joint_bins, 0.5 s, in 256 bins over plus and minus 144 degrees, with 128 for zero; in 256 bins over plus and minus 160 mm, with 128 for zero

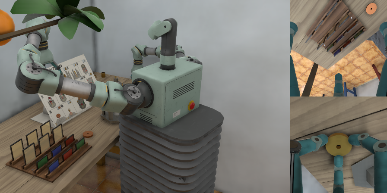R joints 86 44 -95 55 -118 98 103, 601 -427 13, 0 0 -100, 53 85 0, 41, tips 0 -30 145, 24 14 145, -24 14 145. L joints 128 59 -97 100 -123 145 -103, 415 352 323, 0 0 -100, 0 -100 0, 142, tips 0 82 147, 71 -41 147, -71 -41 147. Torso joints 291. Base. Camera -749 998 854, 61 -67 -43, -74 -67 1

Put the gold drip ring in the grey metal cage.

133 130 127 135 127 132 128 47 128 128 128 128 128 128 129 127 128 128 128 128 128 128 128 128 255 128 128 128 128 128 128 128 128 128 128 128 128 128
